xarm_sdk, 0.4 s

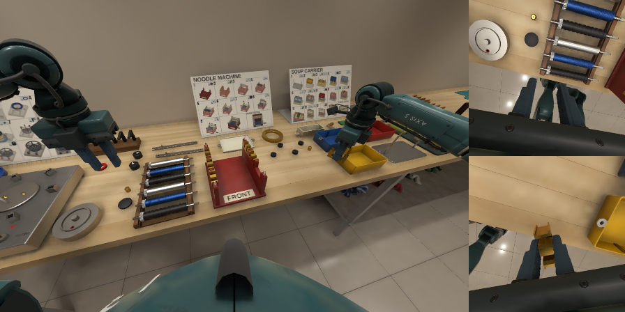R 523 -365 123, 0 0 -100, 69 -72 0, 19. L 381 308 223, 0 0 -100, 27 -96 0, 32. Base. Head 0 42. Camera 113 0 487, 74 0 -67, 0 -100 0
right.set_servo_cartesian([522.9, -364.9, 122.5, -179.8, -0.1, 43.5])
right.set_gripper_position(144)
left.set_servo_cartesian([381.5, 308.2, 223.2, -179.8, -0.1, 15.8])
left.set_gripper_position(244)
base.move(0.0, 0.0, 0.0)
head.move(0.0, 42.0)

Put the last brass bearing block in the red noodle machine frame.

right.set_servo_cartesian([523.0, -365.0, 125.4, -179.8, 0.0, 43.5])
right.set_gripper_position(0)
left.set_servo_cartesian([381.6, 308.0, 223.1, -179.8, -0.1, 15.8])
base.move(0.1, 0.1, 0.0)
